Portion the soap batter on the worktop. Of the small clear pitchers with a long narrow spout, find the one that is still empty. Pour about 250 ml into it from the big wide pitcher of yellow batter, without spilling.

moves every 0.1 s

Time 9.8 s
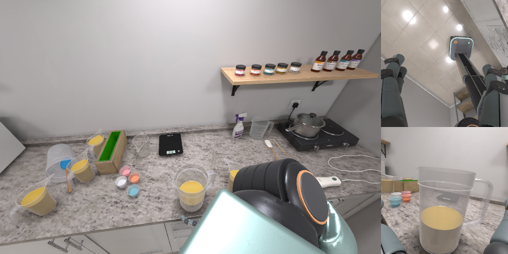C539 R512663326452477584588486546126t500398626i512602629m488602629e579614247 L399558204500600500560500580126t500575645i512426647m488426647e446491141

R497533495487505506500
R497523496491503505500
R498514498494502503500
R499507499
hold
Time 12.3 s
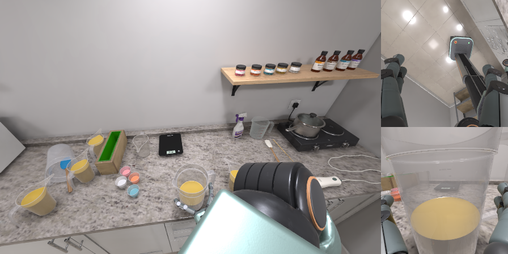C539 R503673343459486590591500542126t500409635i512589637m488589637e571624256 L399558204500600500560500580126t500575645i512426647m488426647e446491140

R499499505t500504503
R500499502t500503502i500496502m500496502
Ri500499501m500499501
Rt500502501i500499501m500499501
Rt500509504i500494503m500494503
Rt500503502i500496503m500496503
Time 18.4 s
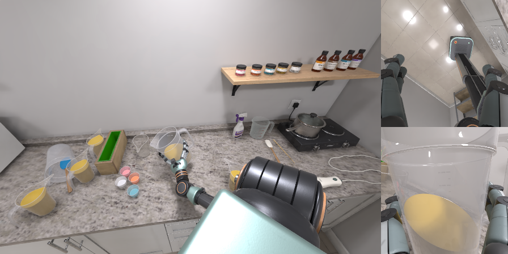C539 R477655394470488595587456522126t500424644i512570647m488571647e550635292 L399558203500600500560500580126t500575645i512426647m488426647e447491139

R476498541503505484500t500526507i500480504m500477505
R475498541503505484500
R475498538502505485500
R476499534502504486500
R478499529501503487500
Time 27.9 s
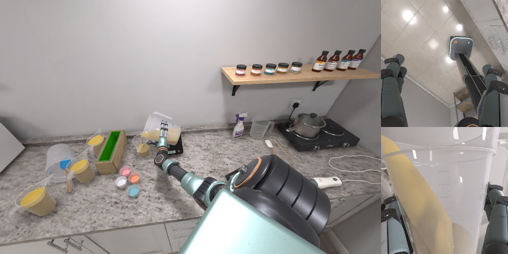C539 R452650426478497597544410507126t500423644i512569647m488569647e518627314 L399558203500600500560500580126t500575645i512426647m488426647e447492139

R502503498500500505500
R503503499501500506500
R503504498501500506500
R502502499500500505500
R502501499500500503500
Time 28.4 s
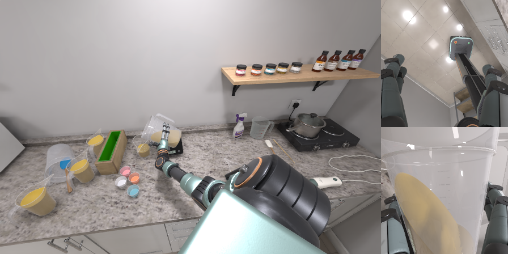C539 R453654426478495597554416508126t500423644i512569647m488569647e516627314 L399558203500600500560500580126t500575645i512426647m488426647e447492139

R502500499500500502500
R501499498
hold
hold
hold
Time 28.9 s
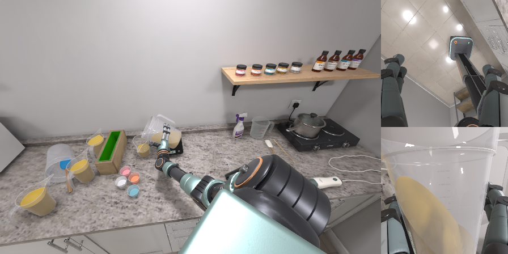C539 R453655426478495598556418508126t500423644i512569647m488569647e516627315 L399558203500600500560500580126t500575645i512426647m488426647e447492139

R504495498
R507495496501500500500
R511495494501499502500
R513496489500499505500
R516497484500499508500
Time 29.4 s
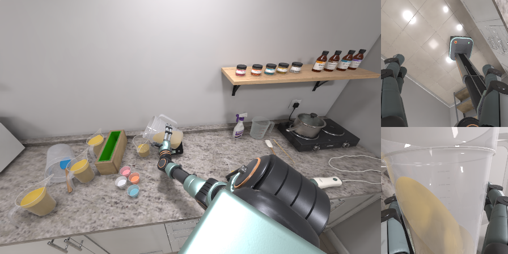C539 R456654425478494597558419508126t500423644i512569647m488569647e521629313 L399558203500600500560500580126t500575645i512426647m488426647e447492139

R518497479500498510500
R521497474500497512500
R522496468499497513500
R525496462499496515500
R527496457499495517500
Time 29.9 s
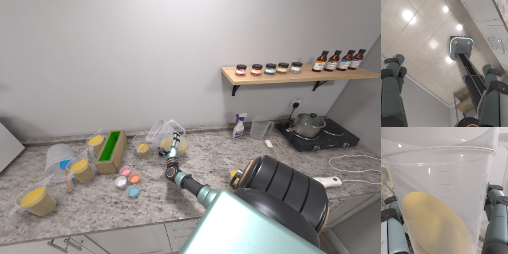C539 R466655412475492597574434514126t500423644i512569647m488569647e537634302 L399558203500600500560500580126t500575645i512426647m488426647e447492139

R528497453498494518500
R528495451498494517500
R528495450498494516500
R528497449497494516500
R528499448497494516500
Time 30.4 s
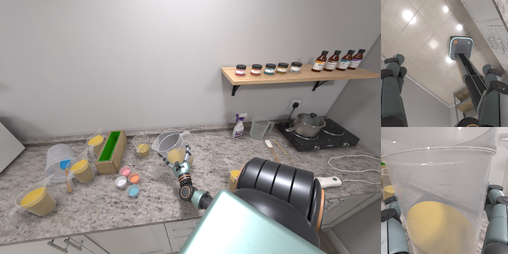C539 R481655386468489594589464526126t500423644i512569647m488569647e559633285 L399558203500600500560500580126t500575645i512426647m488426647e447491140

R527500448497495516500
R526502449497495515500
R526505449496494514500
R525509450496495513500
R524512453497495511500
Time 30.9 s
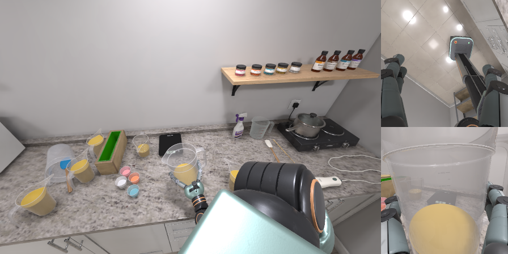C539 R495658361462487592592490537126t500423644i512570647m488570647e573626266 L399558203500600500560500580126t500575645i512426647m488426647e446491140

R521514459498496508500
R516516467499497505500
R512519474
R508519482
R505517489
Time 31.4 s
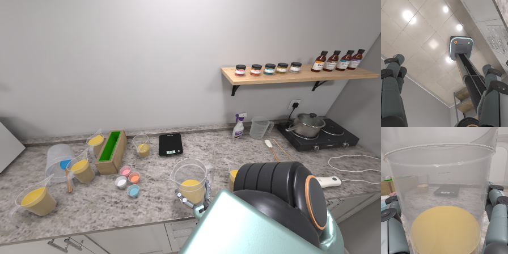C539 R503667345459486590591499541126t500424644i512570647m488570647e574623256 L399558203500600500560500580126t500575645i512426647m488426647e446491140

R502513495
R501509499
R501505500t500528507i500477504m500476504
R501502499
R500501499500500501500
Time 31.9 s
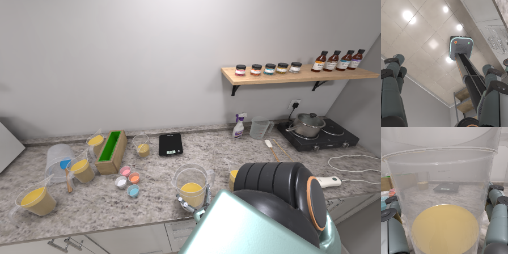C539 R503672343459486590591499541126t500424644i512570647m488570647e571624256 L399558203500600500560500580126t500575645i512426647m488426647e446491140

hold
hold
R500499500499500500500t500520506i500482504m500482504
Rt500507503i500494502m500494502
R501499500t500499500i500501500m500501500
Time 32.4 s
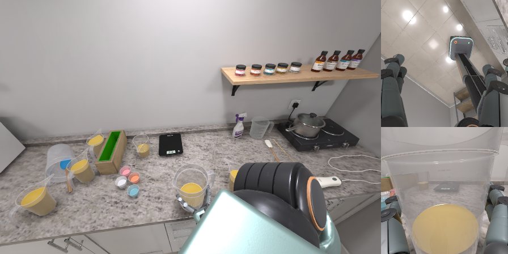C539 R503673343459486590591501541126t500424644i512571647m488571647e571624256 L399558203500600500560500580126t500575645i512426647m488426647e446491140

Rt500498499i500502500m500502500
Rt500498499i500503500m500503500
Rt500497498i500503499m500504499
Rt500488493i500511494m500512494
Rt500489493i500513492m500513492
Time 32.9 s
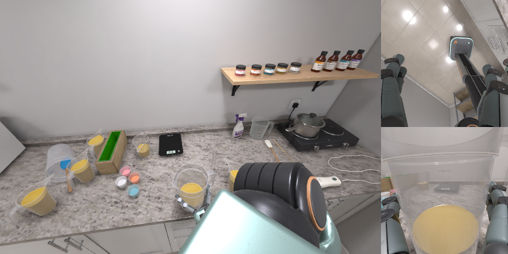C539 R503672344459486590591500541126t500417641i512577645m488578645e571624257 L399558204500600500560500580126t500575645i512426647m488426647e446491141

Rt500494495
hold
hold
hold
R501500499t500495497i500505496m500505496
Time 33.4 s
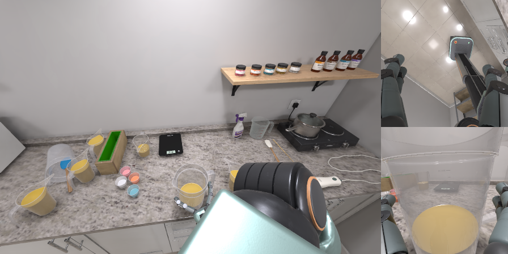C539 R503672344459486590591500541126t500411636i512588638m488588638e571624257 L399558204500600500560500580126t500575645i512426647m488426647e446491140

R502500497t500494496i500506495m500506495
R503501494i500505496m500505496
R505502487t500498498
R508503480
R512503473
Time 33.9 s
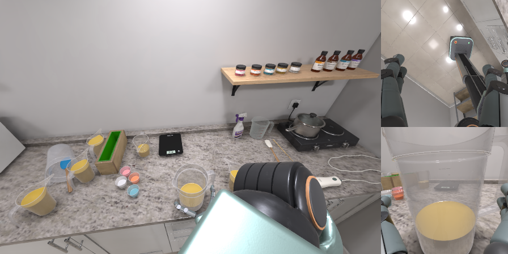C539 R505673339459486590591500541126t500405632i512593634m488593634e571623253 L399558204500600500560500580126t500575645i512426647m488426647e446491140

R514504468
R515505465
R514505466
R512504471
R511503477
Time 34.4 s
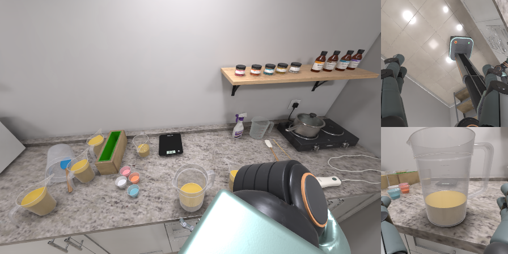C539 R512676322460486590591500541126t500405632i512593634m488593634e571618244 L399558204500600500560500580126t500575645i512426647m488426647e446491141

R507502485
R505501491
hold
R501500499
hold
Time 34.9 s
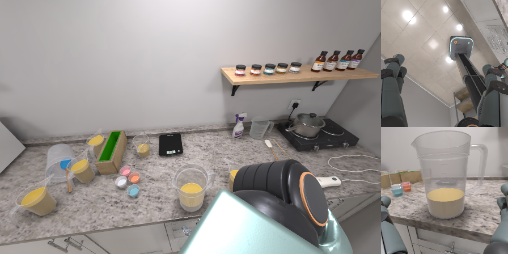C539 R514676317459486590591500541126t500405632i512593634m488593634e571617241 L399558204500600500560500580126t500575645i512426647m488426647e446491141

hold
hold
hold
R500501502
R500502503
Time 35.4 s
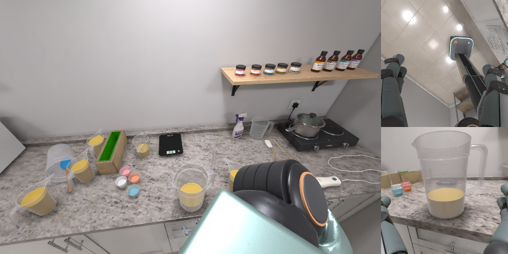C539 R514677318459486590591500541126t500405632i512593634m488593634e571617241 L399558204500600500560500580126t500575645i512426647m488426647e446491141

hold
hold
hold
hold
hold
